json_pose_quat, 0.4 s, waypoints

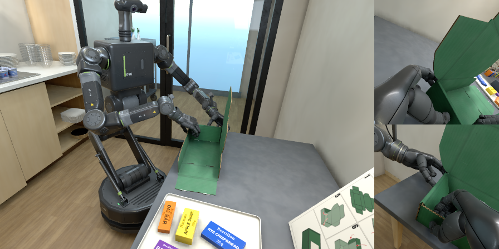R 456 48 50, -13 30 -95, 77 63 9, 11, tips 17 36 122, 21 61 123, 4 65 124, -12 75 121, -27 82 109. L 545 160 64, 29 -90 -32, -95 -31 2, 68, tips 15 -6 124, 23 -89 126, 6 -88 125, -10 -40 66, -21 -39 60. Base. Camera 1058 -705 557, -57 69 -43, 75 66 5
{"right": {"position": [0.456, 0.048, 0.050], "rotation": [0.125, -0.414, -0.895, -0.107], "gripper": 0.011, "thumb": [0.017, 0.036, 0.122], "index": [0.021, 0.061, 0.123], "middle": [0.004, 0.065, 0.124], "ring": [-0.012, 0.075, 0.121], "little": [-0.027, 0.082, 0.109]}, "left": {"position": [0.545, 0.160, 0.064], "rotation": [0.348, 0.661, -0.474, 0.466], "gripper": 0.068, "thumb": [0.015, -0.006, 0.124], "index": [0.023, -0.089, 0.126], "middle": [0.006, -0.088, 0.125], "ring": [-0.010, -0.040, 0.066], "little": [-0.021, -0.039, 0.060]}, "base": [0.000, 0.000, 0.000]}

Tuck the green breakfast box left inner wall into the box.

{"right": {"position": [0.452, 0.049, 0.053], "rotation": [0.127, -0.389, -0.908, -0.092], "gripper": 0.000, "thumb": [0.016, 0.044, 0.119], "index": [0.021, 0.056, 0.122], "middle": [0.004, 0.061, 0.124], "ring": [-0.012, 0.073, 0.121], "little": [-0.027, 0.081, 0.109]}, "left": {"position": [0.544, 0.159, 0.064], "rotation": [0.348, 0.660, -0.475, 0.466], "gripper": 0.065, "thumb": [0.015, -0.007, 0.124], "index": [0.024, -0.087, 0.125], "middle": [0.006, -0.087, 0.125]}}
